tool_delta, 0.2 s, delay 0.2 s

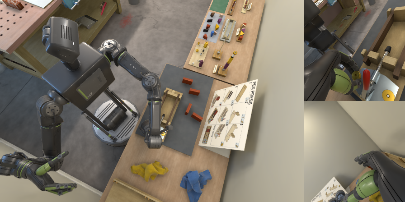R -313 607 -1, 91 9 40, 40 -5 -91, 96, tips 15 -12 123, 21 106 124, 4 106 125, -13 107 122, -28 104 102. L -22 957 233, 12 99 8, 53 1 -85, 18, tips 15 -32 124, 23 -64 125, 6 -65 125, -10 -42 56, -22 -41 51. Base. Camera 1030, -2 92 40, 100 2 0

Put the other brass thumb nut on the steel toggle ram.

R500500500500500500500 L501499500500500500485t501489497i500507498m501505498r500500500l501501501 B500500500
